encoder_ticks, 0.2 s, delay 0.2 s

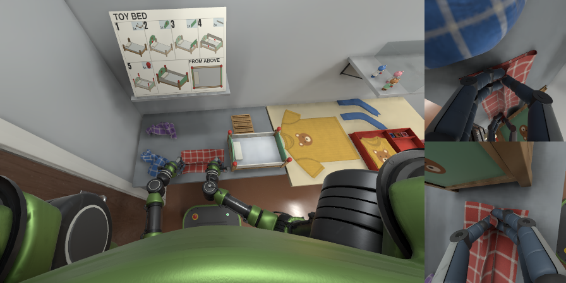R joints -56 -15 93 -78 -63 -109, 406 -70 27, 52 -36 -77, -85 -19 -48, 0, tips 0 -8 145, 12 4 147, -12 4 147. L joints 9 -28 101 84 -31 99, 408 159 16, 44 -34 -83, 84 -18 52, 0, tips 0 19 143, 12 7 143, -12 7 143. Torso joints 667. Base. Camera 95 -3 894, 47 -3 -88, -6 -100 0
1415,1875,3102,1162,1333,807,0,0,-8,145,12,4,147,-12,4,147,2153,1727,3201,3001,1695,3173,0,0,19,143,12,7,143,-12,7,143,667,0,0,2048

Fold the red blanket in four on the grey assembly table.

1468,1897,3145,1216,1356,705,0,0,14,134,12,-16,137,-12,-14,138,2136,1750,3259,2826,1681,3367,0,0,7,138,12,15,138,-12,15,138,667,0,0,2048
